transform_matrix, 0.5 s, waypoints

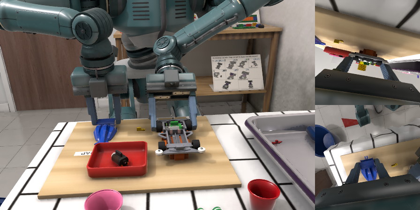R 412 -215 32, -13 3 -99, 20 98 0, 43. L 496 -79 35, 78 -18 -59, 22 98 -1, 74. Base. Camera 982 -233 283, -90 22 -37, 25 97 -3
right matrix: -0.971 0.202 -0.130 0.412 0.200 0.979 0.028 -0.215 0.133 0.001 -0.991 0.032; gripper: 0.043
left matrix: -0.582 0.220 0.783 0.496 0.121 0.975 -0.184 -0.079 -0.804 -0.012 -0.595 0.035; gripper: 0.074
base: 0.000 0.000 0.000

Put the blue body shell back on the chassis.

right matrix: -0.970 0.202 -0.132 0.413 0.199 0.979 0.033 -0.215 0.136 0.006 -0.991 0.031; gripper: 0.033
left matrix: -0.611 0.221 0.760 0.495 0.126 0.975 -0.181 -0.077 -0.782 -0.015 -0.624 0.019; gripper: 0.066
